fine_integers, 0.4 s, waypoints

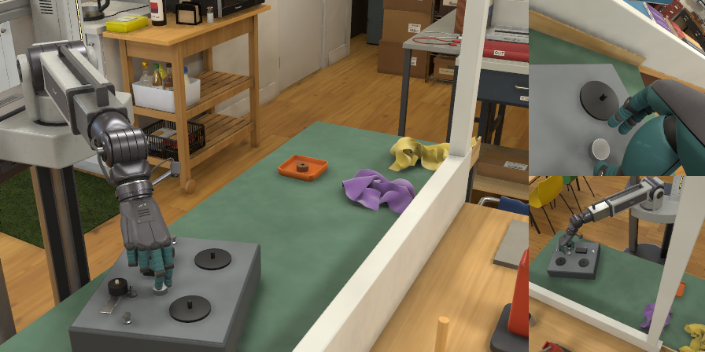R 570 -453 126, 0 0 -100, 71 -70 -1, 42, tips 15 18 122, 23 75 123, 6 77 123, -9 32 79, -18 32 70. Base. Camera 1106 -1296 777, -33 84 -43, 93 36 -1
57024,-45290,12628,-28955,-12073,42,4247,1532,1843,12195,2346,7528,12333,601,7652,12305,-905,3169,7853,-1839,3235,7045,0,0,0

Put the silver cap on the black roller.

56999,-45324,10157,-28955,-12077,32,3786,1528,2004,12194,2348,7227,12331,599,7347,12303,-915,3151,7809,-1785,3271,7086,46,-17,-1
